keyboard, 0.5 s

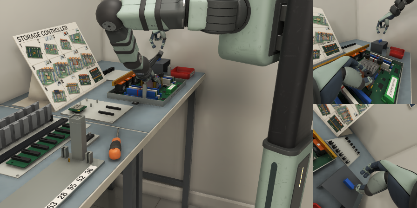R 17 344 1708, 0 100 1, -94 -1 35, 28, tips 13 19 104, 20 60 106, 5 59 105, -8 34 55. L 2 420 1388, 60 64 48, 62 0 -78, 5, tips 13 -28 104, 13 -54 105, 5 -36 59, -8 -34 53. Base. Camera 481, 1 36 93, 100 -2 0

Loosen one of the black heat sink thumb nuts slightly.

L> q8 x5 thumb 0 1 1 middle 0 0 -4 ring 0 0 -3
